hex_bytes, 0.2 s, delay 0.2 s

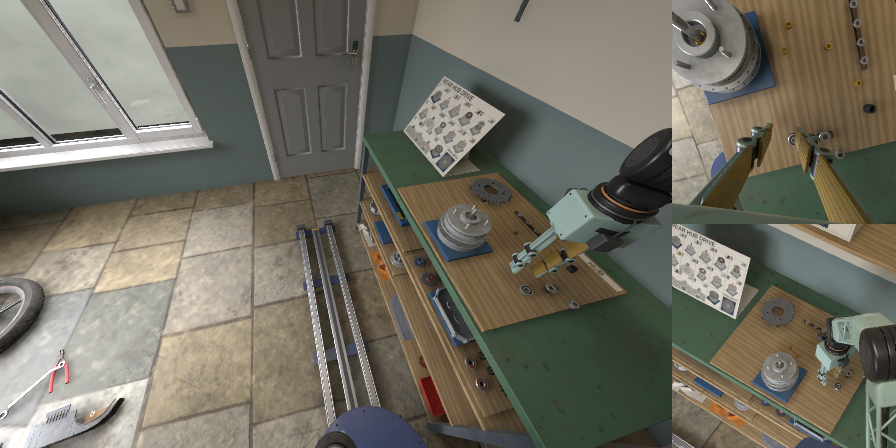R 532 548 303, -2 100 1, 98 2 -18, 47. Camera 647, 0 77 64, 100 0 0

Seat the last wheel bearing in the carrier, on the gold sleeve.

7BD83E88E800800800BBD
